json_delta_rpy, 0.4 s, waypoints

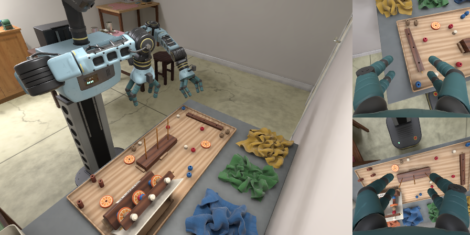R 418 -12 296, -11 3 -99, 24 97 0, 70, tips 19 -42 131, 19 44 131, -19 44 131, -19 -44 131. L 431 357 139, 63 -17 -75, -26 -96 0, 70, tips 19 42 131, 19 -44 131, -19 -44 131, -19 44 131. Base. Camera 911 -486 736, -45 64 -63, 81 59 2

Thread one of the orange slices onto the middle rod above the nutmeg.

{"right": {"position": {"x": 13.1, "y": -53.7, "z": -34.5}, "rotation": {"roll": 2.5, "pitch": 9.9, "yaw": -20.9}, "grip": 0.52, "thumb": {"thumb_x": 0.0, "thumb_y": 5.5, "thumb_z": -0.1}, "index": {"index_x": 0.0, "index_y": -7.8, "index_z": 0.0}, "middle": {"middle_x": 0.0, "middle_y": -7.8, "middle_z": 0.0}, "ring": {"ring_x": 0.0, "ring_y": 7.8, "ring_z": 0.0}}, "left": {"position": {"x": 93.3, "y": -34.1, "z": -12.0}, "rotation": {"roll": -0.1, "pitch": -0.7, "yaw": 9.9}, "grip": 0.34, "thumb": {"thumb_x": 0.0, "thumb_y": -14.3, "thumb_z": 0.0}, "index": {"index_x": 0.0, "index_y": 17.5, "index_z": 0.1}, "middle": {"middle_x": 0.0, "middle_y": 17.5, "middle_z": 0.1}, "ring": {"ring_x": 0.0, "ring_y": -17.5, "ring_z": 0.1}}}
